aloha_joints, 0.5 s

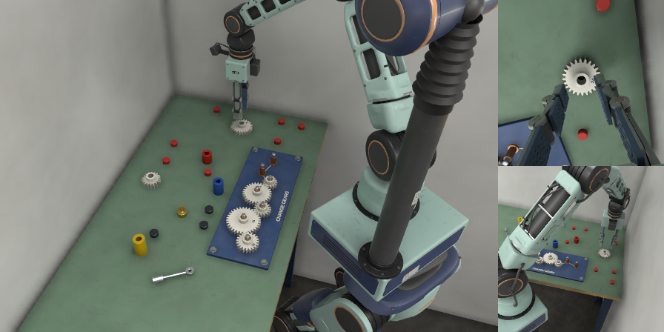R joints 14 37 23 96 -18 51 -20, 552 28 80, 0 0 -100, 61 -79 1, 40. Torso joints 362. Camera -399 715 992, 57 -43 -70, -59 -81 2
[0.242, 0.647, 0.408, 1.672, -0.321, 0.887, -0.358, 0.29, 0.362]

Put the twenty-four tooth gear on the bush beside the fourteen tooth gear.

[0.226, 0.716, 0.383, 1.683, -0.343, 0.813, -0.343, 0.29, 0.362]
